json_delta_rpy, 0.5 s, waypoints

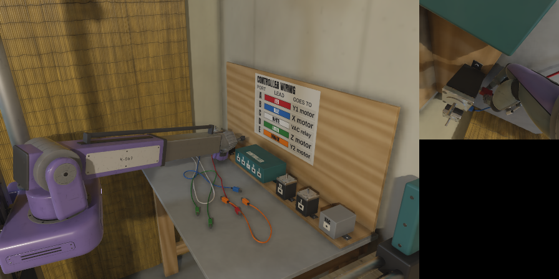R 721 557 45, 9 99 -6, -6 -6 -100, 0, tips 13 40 121, 16 62 122, 7 33 70, -8 29 64, -17 31 57. Base. Camera 228 -819 716, 28 88 -39, 95 -32 -4

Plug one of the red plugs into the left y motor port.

{"arm": {"position": {"x": 11.8, "y": 3.3, "z": 6.4}, "rotation": {"roll": 0.0, "pitch": -0.1, "yaw": -0.1}, "thumb": {"thumb_x": 8.0, "thumb_y": 34.0, "thumb_z": -20.0}, "index": {"index_x": 8.0, "index_y": -38.0, "index_z": -18.0}, "middle": {"middle_x": 0.0, "middle_y": 0.1, "middle_z": -0.2}, "ring": {"ring_x": -0.9, "ring_y": 0.5, "ring_z": -1.6}, "little": {"little_x": 0.7, "little_y": 0.0, "little_z": 1.0}}, "base": {"forward": 0.1, "left": -0.2, "turn_left": 0.0}}
